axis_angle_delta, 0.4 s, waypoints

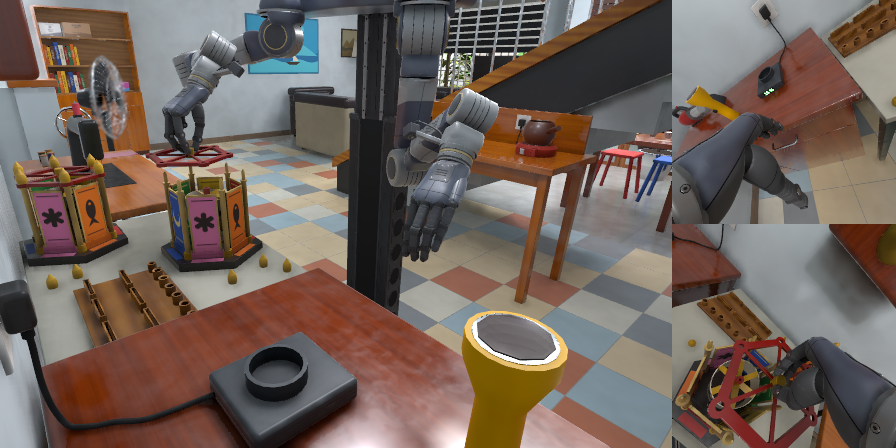R 418 -193 996, 0 0 -100, 100 -3 0, 11, tips 15 32 125, 24 58 126, 6 60 125, -10 43 56, -22 42 51. L 350 379 893, 0 0 -100, -100 0 0, 96, tips 15 12 123, 21 -106 124, 4 -106 125, -13 -107 122, -28 -104 102. Base. Camera 969 647 1181, -74 -56 -37, -60 80 1

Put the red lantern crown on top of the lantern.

right position: 0.0 4.3 -1.6; rotation: -0.03 0.04 1.00 3.1; gripper: 0.0; thumb: 0.3 1.6 -0.5; index: -0.2 -0.8 -0.3; middle: 0.0 -0.7 -0.3; ring: -0.1 0.0 0.0; little: 0.0 0.0 0.0
left position: 0.0 0.0 0.0
base: 0.0 0.0 0.0
